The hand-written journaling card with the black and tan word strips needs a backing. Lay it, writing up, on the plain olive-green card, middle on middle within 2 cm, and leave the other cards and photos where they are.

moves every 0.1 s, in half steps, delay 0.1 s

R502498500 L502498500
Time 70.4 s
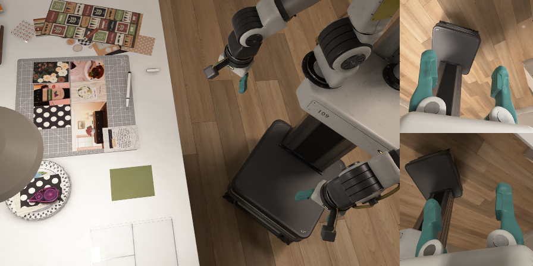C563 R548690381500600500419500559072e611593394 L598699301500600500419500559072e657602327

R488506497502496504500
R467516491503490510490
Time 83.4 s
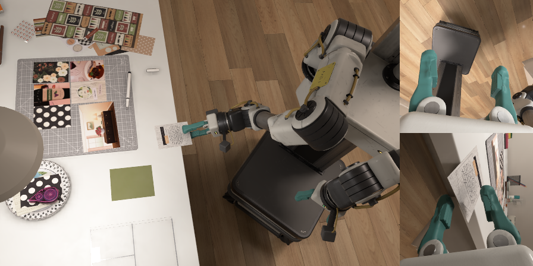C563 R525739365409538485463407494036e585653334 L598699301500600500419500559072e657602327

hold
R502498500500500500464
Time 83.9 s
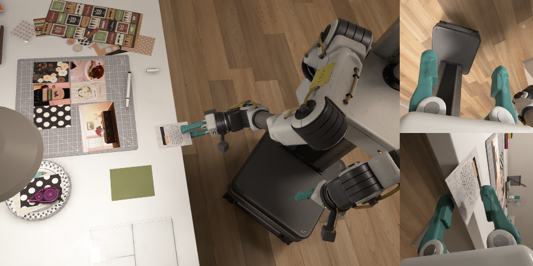C563 R525740365409538485463407494028e585653334 L598699301500600500419500559072e657602327

hold
hold
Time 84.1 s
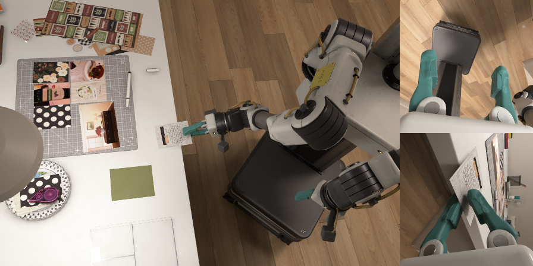C563 R525740365409538485463407494000e585653334 L598699301500600500419500559072e657602327

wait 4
R504500500
hold
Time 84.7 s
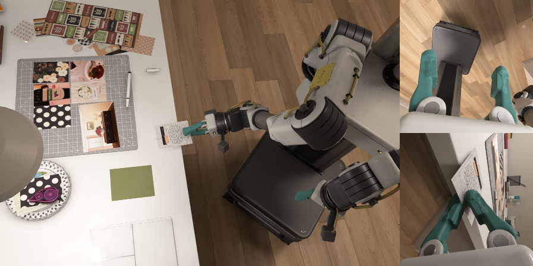C563 R525740365409538485463407494000e585653334 L598699301500600500419500559072e657602327

hold
hold
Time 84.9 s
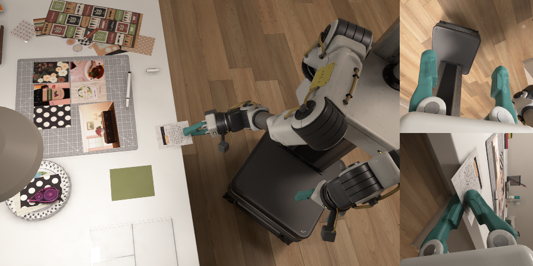C563 R525740365409538485463407494000e585653334 L598699301500600500419500559072e657602327

R500486500
R498470500
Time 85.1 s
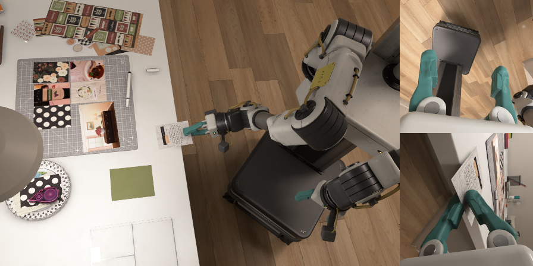C563 R525739365409538485463407494000e586652334 L598699301500600500419500559072e657602327

R496456502
R496450502
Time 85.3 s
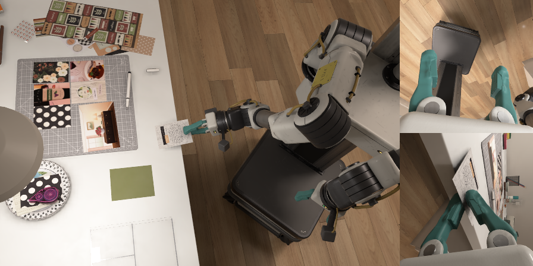C563 R524736365409538485463407494000e586651334 L598699301500600500419500559072e657602327

R496450500
R498458500
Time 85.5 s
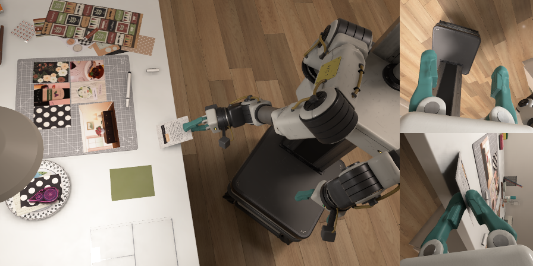C563 R524730365409538485462408494000e588643335 L598699301500600500419500559072e657602327

R498474500
R500488500
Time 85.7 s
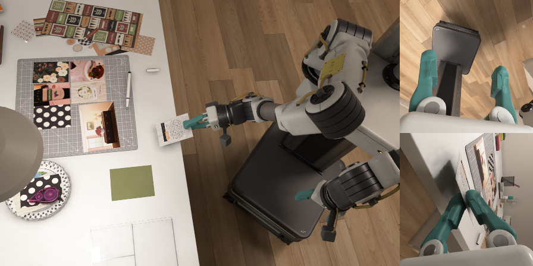C563 R523727365409538485463408494000e588641335 L598699301500600500419500559072e657602327

hold
hold
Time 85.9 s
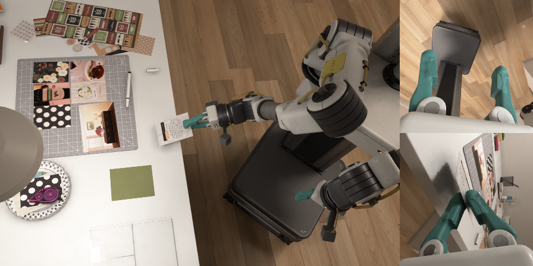C563 R523727365409538485463407494000e589640336 L598699301500600500419500559072e657602327

hold
R488494483
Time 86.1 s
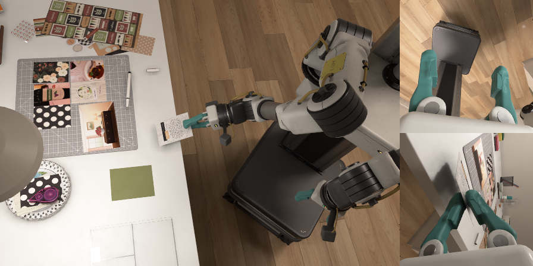C563 R523727365409538485463407494000e588640336 L598699301500600500419500559072e657602327

R473486465500500498500
R459480446501502494500
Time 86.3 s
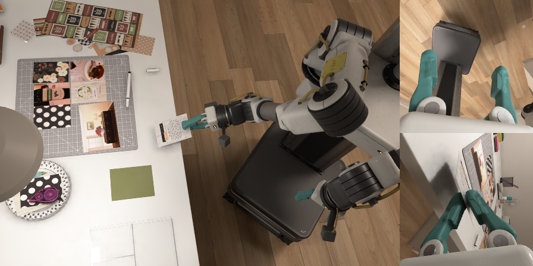C563 R520726361409538485462408494000e589638336 L598699301500600500419500559072e657602327

R454478435501504492500
R447480429501504492500
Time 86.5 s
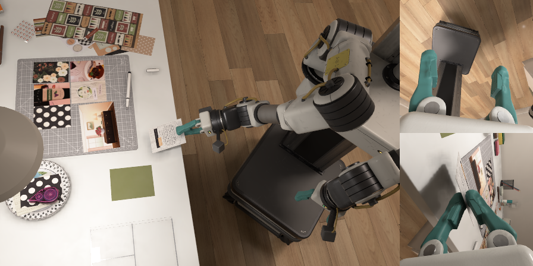C563 R516724355410541486460409494000e591634337 L598699301500600500419500559072e657602327

R447486429501502492500
R447492429501502492500
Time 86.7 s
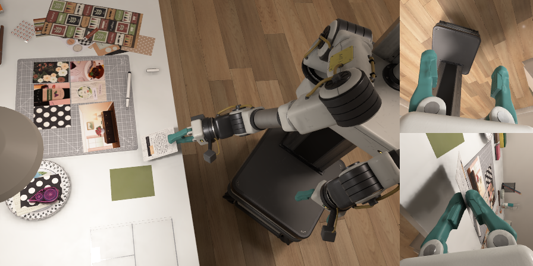C563 R510723347411543487457410494000e592632338 L598699301500600500419500559072e657602327

R447500429501504492500
R447508429501504492500
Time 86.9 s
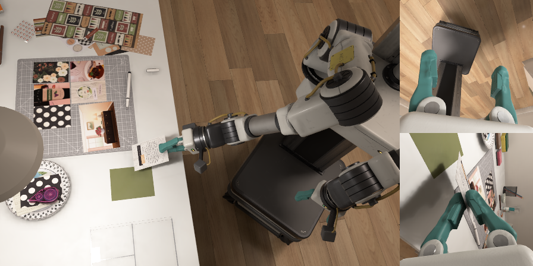C563 R504723340412546489455411494000e592633337 L598699301500600500419500559072e657602327

R450512431501502494500
R459512444501502494500
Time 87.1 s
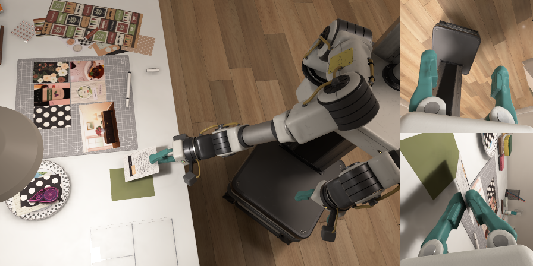C563 R500724334413548490453412494000e591634337 L598699301500600500419500559072e657602327

R472508459
R486504479
